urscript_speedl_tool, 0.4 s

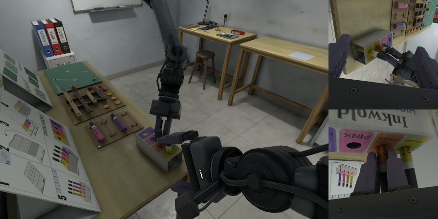R -17 445 455, -19 74 -64, 96 0 -29, 17. L 14 327 262, -57 59 57, -25 -79 56, 94. Base. Camera 1332, -1 58 81, 100 1 0

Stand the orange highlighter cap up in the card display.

speedl(in_tool([0.007, -0.002, 0.009, 0.00, -0.01, 0.00]), a=5) # right
rq_move(180) # right
speedl(in_tool([0.000, 0.000, 0.000, 0.00, 0.00, 0.00]), a=5) # left
rq_move(1) # left
set_base([0.000, 0.000, 0.000])
